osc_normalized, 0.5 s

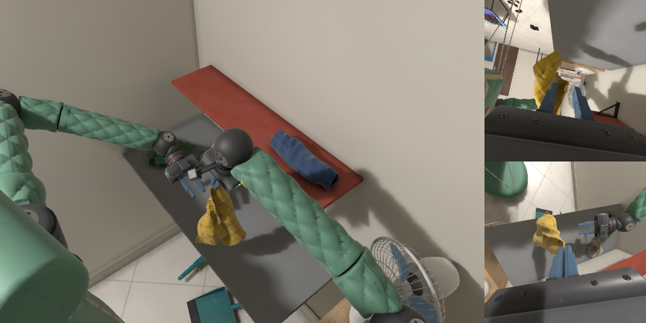R 519 239 403, -3 38 -92, -14 91 38, 2. L 541 414 178, 6 -91 -40, 100 6 0, 30. Base. Camera 208 -330 1164, 39 57 -72, 82 -57 0

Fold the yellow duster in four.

[-0.034, -0.003, 0.014, -0.015, -0.187, 0.448, 1.00, 0.000, 0.000, 0.000, 0.000, 0.000, 0.000, 0.46, 0.000, 0.000, 0.000]
